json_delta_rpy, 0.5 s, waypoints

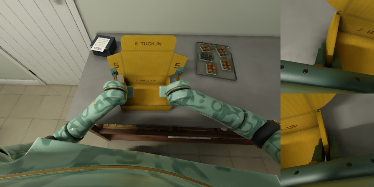R 470 -90 38, 57 0 -82, 10 -99 8, 12. L 440 134 24, 54 8 -84, 14 -99 0, 9. Base. Head 8 61. Camera 154 9 535, 48 7 -87, 14 -99 0

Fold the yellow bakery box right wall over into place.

{"right": {"position": {"x": -0.4, "y": -1.2, "z": -14.4}, "rotation": {"roll": 3.6, "pitch": 2.0, "yaw": 2.5}, "grip": 0.07}, "left": {"position": {"x": 0.3, "y": -1.5, "z": -5.4}, "rotation": {"roll": -0.2, "pitch": -0.4, "yaw": -0.1}, "grip": 0.00}, "base": {"forward": 0.0, "left": 0.1, "turn_left": 0.0}}
